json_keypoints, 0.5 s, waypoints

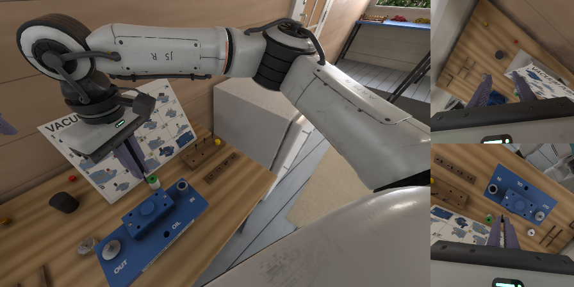R 413 39 997, 1 0 -100, -67 74 0, 8. L 540 282 1087, 0 0 -100, 91 -41 0, 54. Base. Camera 143 -34 1310, 63 -29 -72, -42 -91 0
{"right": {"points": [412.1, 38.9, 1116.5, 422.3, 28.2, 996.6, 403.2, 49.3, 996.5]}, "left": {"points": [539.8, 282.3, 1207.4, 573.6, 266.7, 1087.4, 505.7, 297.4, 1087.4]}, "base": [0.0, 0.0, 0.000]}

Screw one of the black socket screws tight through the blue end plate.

{"right": {"points": [355.9, 92.6, 1106.9, 365.1, 88.2, 986.9, 346.8, 96.2, 986.9]}, "left": {"points": [539.7, 282.3, 1207.4, 573.6, 266.7, 1087.5, 505.7, 297.4, 1087.4]}, "base": [-0.2, -0.1, 0.000]}
